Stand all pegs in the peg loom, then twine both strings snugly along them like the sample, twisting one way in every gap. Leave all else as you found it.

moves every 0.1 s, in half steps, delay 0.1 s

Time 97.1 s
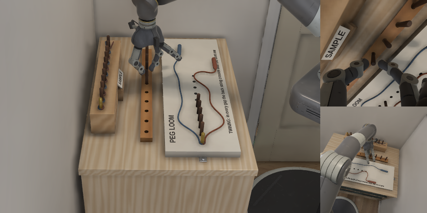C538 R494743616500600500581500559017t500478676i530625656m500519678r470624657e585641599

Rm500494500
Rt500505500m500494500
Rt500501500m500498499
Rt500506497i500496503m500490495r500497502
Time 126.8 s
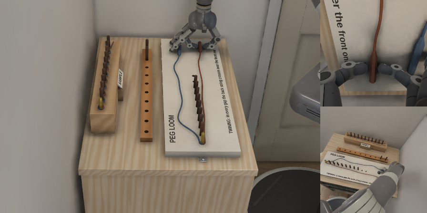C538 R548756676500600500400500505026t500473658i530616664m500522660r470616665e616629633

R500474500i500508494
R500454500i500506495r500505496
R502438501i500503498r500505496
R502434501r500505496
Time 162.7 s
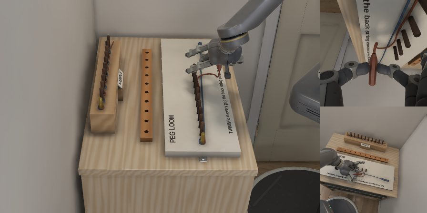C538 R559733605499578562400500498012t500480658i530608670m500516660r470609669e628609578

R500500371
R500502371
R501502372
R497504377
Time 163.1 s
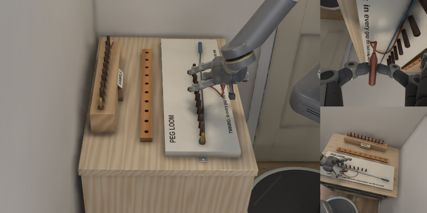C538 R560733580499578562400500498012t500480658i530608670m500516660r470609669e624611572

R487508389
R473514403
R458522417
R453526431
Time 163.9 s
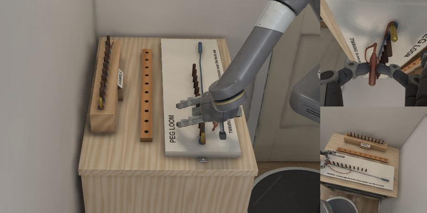C538 R549739544500578562400501499012t500480658i530608670m500516660r470609669e607625555

R499500502499500502500
hold
hold
R482502500
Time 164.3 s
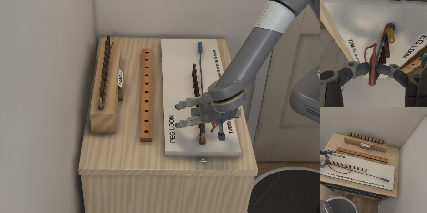C538 R548739544499579562400500499012t500480658i530608670m500516660r470609669e606625555

R459502499i500500499
R445504500i500501499m500497499r500501500
R445504506i500502498e467526501
R458502522i500503498r500502499
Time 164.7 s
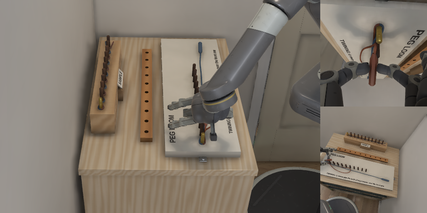C538 R539740543500579562400500499012t500480658i530608669m500516660r470610668e601630554

R474502536
R499500541i500502499
R520498538r500501499
R539498525
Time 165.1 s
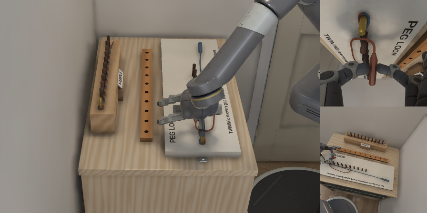C538 R535740550499579562400500499012t500480658i530611667m500516660r470611668e600630557

R553500511
R552498513
R543496526i500501499r500501499
R528496550
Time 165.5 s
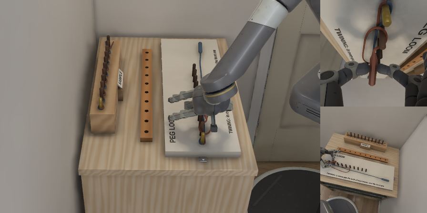C538 R545740554499579562400500498012t500480658i530612667m500516660r470611667e606624560

R517496570497500500500
R509498592490500499500
R504500609483500499500
R501502619480502499500
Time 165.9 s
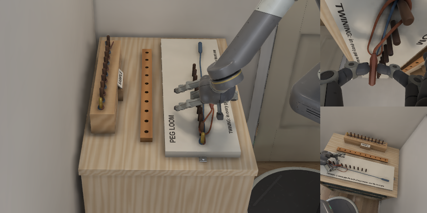C538 R549739572499582558400500498012t500480658i530612666m500516660r470612666e614616571

R501502622480502499500
R501502622479500500500
R499502621479500500500
R499502621479500500500
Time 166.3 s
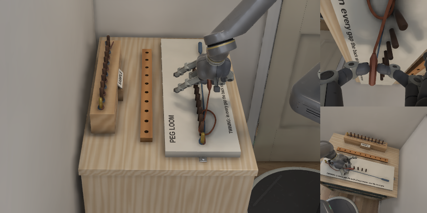C538 R549740595499589546400500498012t500480658i530613666m500516660r470612666e620612581

R499504621479500500500
R501504622479500500500
R500504623479502500500
R502504620479502500500
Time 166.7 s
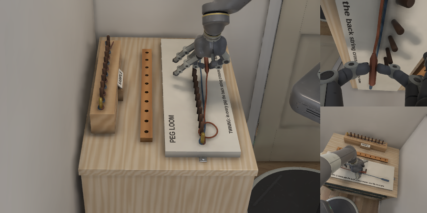C538 R549741621500595531400500498012t500480658i530613666m500516660r470612666e624611592

R506508613480502502500
R519512601483506501500
R534520584483512501500
R541522575485516503500
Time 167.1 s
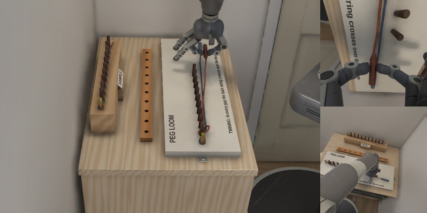C538 R551743646500599516400500501012t500480658i530613666m500516660r470612666e623614605

R542524570486518501500
R541524566486516501500
R537528561487514502500
R527532549493510502500
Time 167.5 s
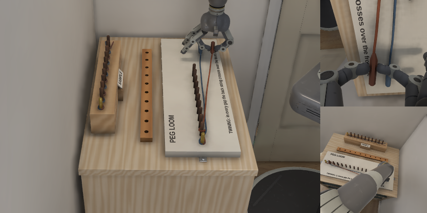C538 R561749663500600503401500515012t500480658i530613666m500516660r470612666e623618618

R513536537497504500500
R498530524
R484520518500496500500
R467510514502492501500
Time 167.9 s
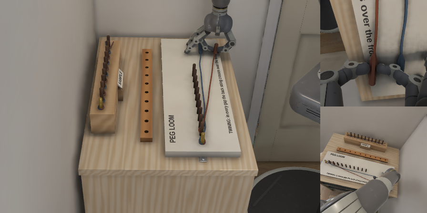C538 R563756670500600500402500518012t500480658i530613666m500516660r470613666e621622625

R454506511500488500500
R447504507500488497500
R448504505500488497500
R461504509500490497500
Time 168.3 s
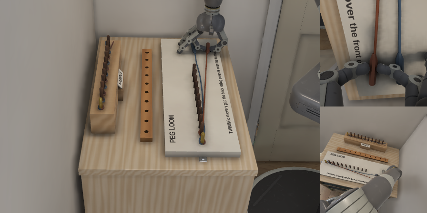C538 R553756673499600500400499510012t500480658i530613666m500516660r470613666e616626628

R477504512500494497500
R491502508
hold
hold
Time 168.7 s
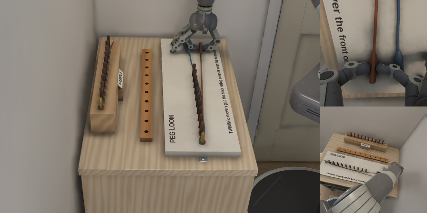C538 R549756674499600500400499506012t500480658i530613666m500516660r470613666e614628629

hold
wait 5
R501502498t500501500
R500502497t500501500m500499500
R500502497t500499500m500501500r500499500
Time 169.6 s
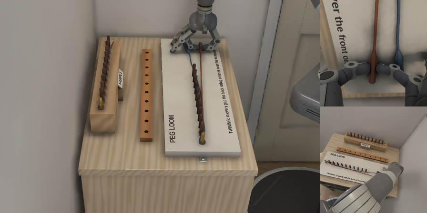C538 R549756674499600500400499506012t500480658i530613666m500515660r470613666e614628629

R500502497t500497500m500503500r500499500
R500500497500498497500t500496500m500504500r500500501
Rt500495500i500501500m500506500r500500501
R497498497t500495500i500505497m500507500r500506496
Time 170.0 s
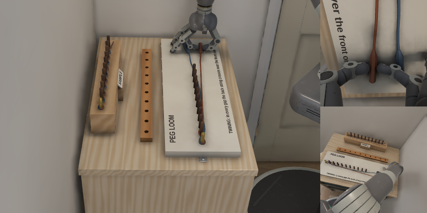C538 R549756674499600500400499506016t500478658i530613666m500518660r470613665e614628629

R496492499i500507495r500507495
R489476498i500509493m500504500r500510492
R479462497500494500500
R461466496500480500500
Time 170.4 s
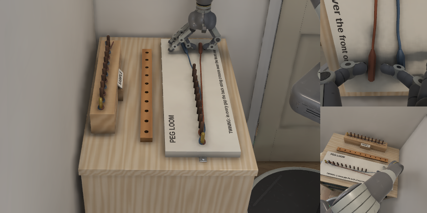C538 R547753674500600500400500505028t500474658i530622660m500525660r470623659e614627627

R449480496501468498500i500502498r500502498
R446490496501466498500r500503497
R454494495500472500500
R477498499500484500500
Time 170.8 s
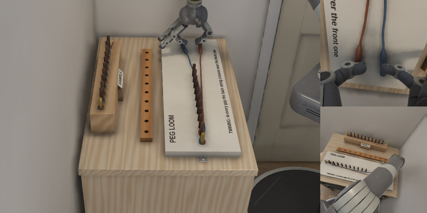C538 R536748673500600500402500482029t500473658i530624657m500525660r470622659e609631629

hold
hold
R500500497499500502500
hold
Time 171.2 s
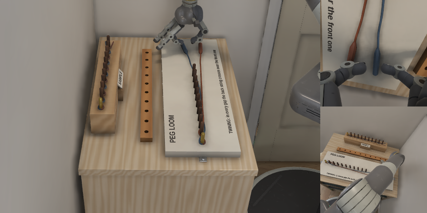C538 R534748673500600500402500478029t500473658i530625657m500525660r470622659e609631629

hold
R491522498500502500500t500504500m500495500r500502498
R484544497500504500500t500505500
R486546498t500505500m500495500
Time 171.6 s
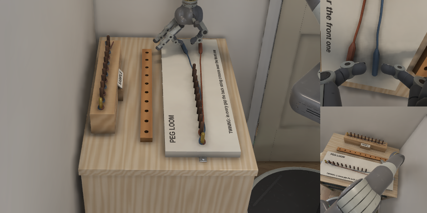C538 R533752672500600500402500479026t500474658i530625657m500523660r470622660e607634630

R494530500t500504500m500495500r500503497
R502512501m500495500
R503504500t500503500m500495500
Rt500503500m500495500
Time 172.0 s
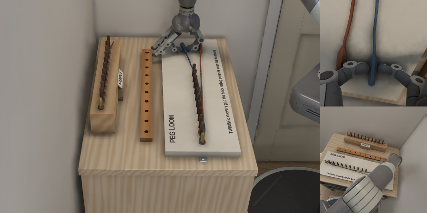C538 R532757672500600500402500480016t500478658i530625657m500518660r470621660e605636631

Rt500504500m500498500
Rt500500499i500498501m500497498r500503497
Rt500500498i500493506r500499500
R500496500t500502498i500493506m500495497r500498502
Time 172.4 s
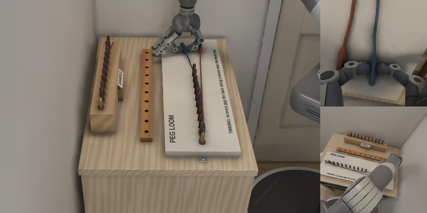C538 R532757672500600500402500479013t500480658i530623658m500516660r470620661e605636631

R500486497i500493505m500496498r500498502
R502472489i500492506m500496499r500499500
R510462477504502501500i500492506r500499500
R524454460514508502500
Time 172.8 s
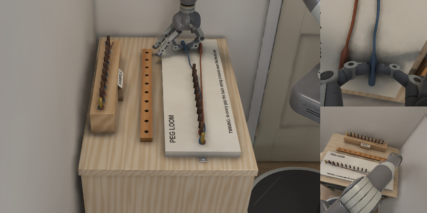C538 R532753670500600500402500480012t500480657i530614665m500515660r470616665e606634630

R540452444524514502500i500495503r500494504
R552452434531520503500r500493505
R557454427536520504500
R558458423538516501500
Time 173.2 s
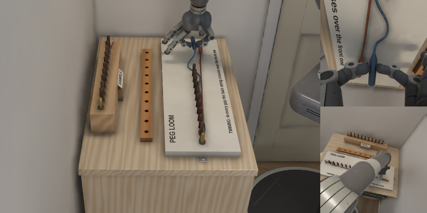C538 R543742656498597523400499493012t500480658i530608669m500515660r470609669e618617607

R557464418540512500500
R553470411543506500500
R552476402544502498500
R543482395538502498500
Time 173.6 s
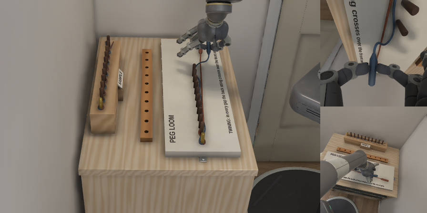C538 R554735640498588548400499498012t500480658i530608669m500515660r470608669e626610592

R526488383525500498500
R513494374513500498500
R505498370
R501500369
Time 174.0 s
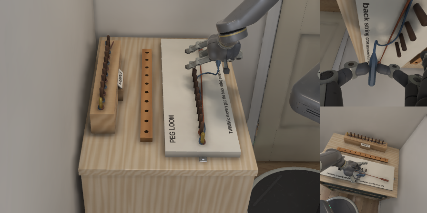C538 R559733611498579562400499498012t500480658i530608669m500515660r470608669e630609580

R501502369
R502502368
R502502368
R494504374
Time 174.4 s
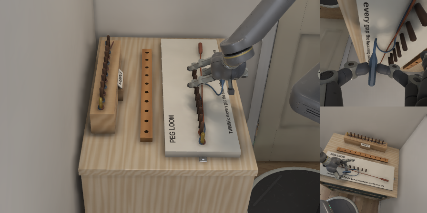C538 R560733583499579562400500499012t500480658i530608669m500515660r470608669e625611573

R486508388
R472516400
R458522417
R454526434
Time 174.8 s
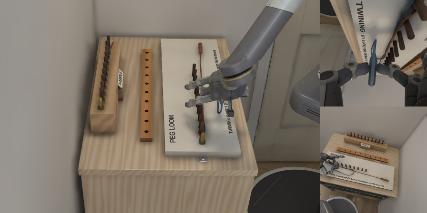C538 R555735562499579562400500499012t500480658i530608669m500515660r470608669e617615566

R461520453
R475512471
R489504488
R497502497
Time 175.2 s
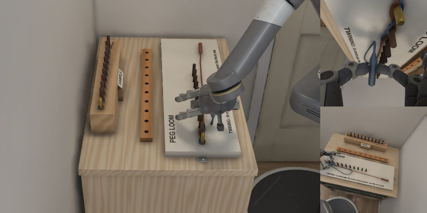C538 R548739553500579562400501499012t500480658i530608669m500515660r470608669e608622560

hold
hold
R482500500
R460502500t500501500m500496498
R448504500i500501499r500501499
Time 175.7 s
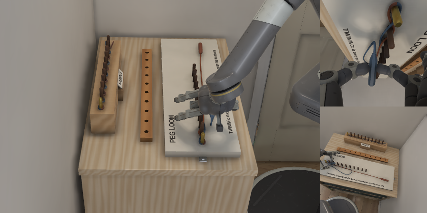C538 R546739553499579561400500499012t500480658i530608669m500515660r470608669e607623559

R446504504i500502499r500502499
R457502516r500502498
R471502531i500502499m500497498r500502498
R493502539i500502499r500502499
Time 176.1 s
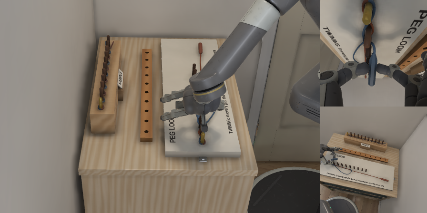C538 R536740554500579561400501499012t500479658i530610668m500515660r470610668e601628559

R512500542r500502499
R533498529
R549498513
R552498510
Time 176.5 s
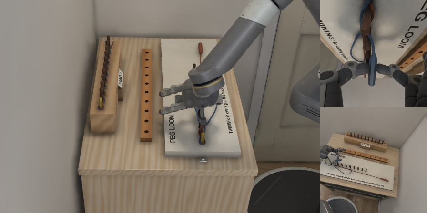C538 R539740562499579561400500499012t500479658i530612667m500515660r470612667e605623563

R548498518
R534496537
R520496557
R510496577494500500500
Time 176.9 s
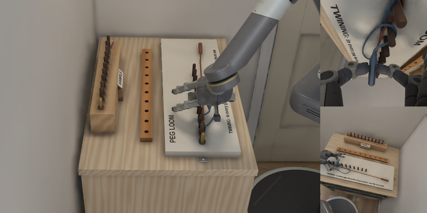C538 R547740567499579561400500498012t500479658i530612667m500515660r470612667e610620565

R506498595487500500500
R504500609480500499500
R501504616477500499500i500501499m500497499r500501499
R499504618477502499500
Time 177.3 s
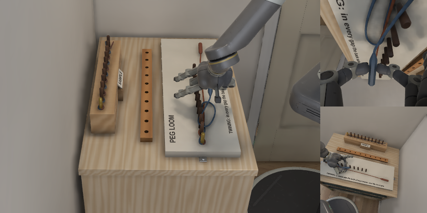C538 R549740590499585552400500498012t500479658i530612667m500515660r470612667e619613579

R501502616476502500500
R501502616476500500500
R502504618477500502500
R501504616477500502500
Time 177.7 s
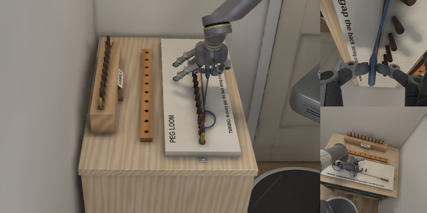C538 R549741615500593536400500499012t500479658i530613666m500515660r470613666e624611590

R501504616477500499500
R505506615477502499500
R511510607479506500500
R524514589482510503500
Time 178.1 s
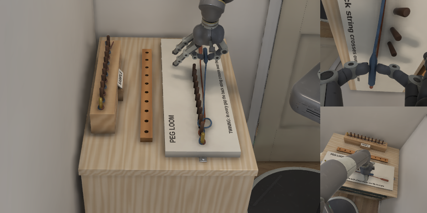C538 R550742637501598522400501499012t500479658i530613666m500515660r470613666e623613600

R536520575485516503500
R542524568485518503500
R543526566485518503500
R539526559487516502500
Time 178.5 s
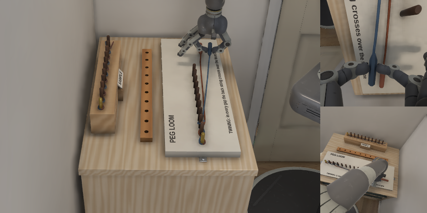C538 R556746654501600508401500510012t500479658i530613666m500515660r470613666e623615611

R534530553490514502500
R522534542494508500500
R510534532
R493526520500498500500
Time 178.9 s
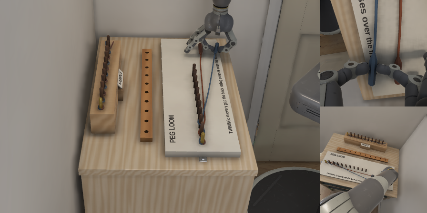C538 R564754667500600500402500520012t500479658i530613666m500515660r470613666e622620622

R479514516500494500500
R464506514500490500500
R454506511501488498500
R448504505501488498500
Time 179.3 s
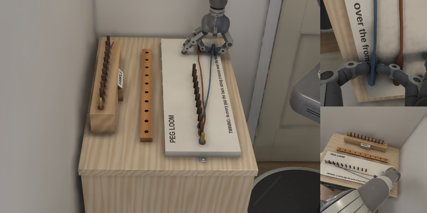C538 R560756670499600500401499516012t500479658i530613666m500515660r470613666e619623625

R451504505500488497500
R464502509500490497500
R478502510500494497500
R489502507
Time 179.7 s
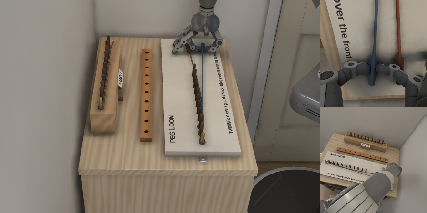C538 R550756672499600500400499508012t500479658i530614665m500515660r470613666e615627627

R497504503500498497500
hold
hold
R500502500
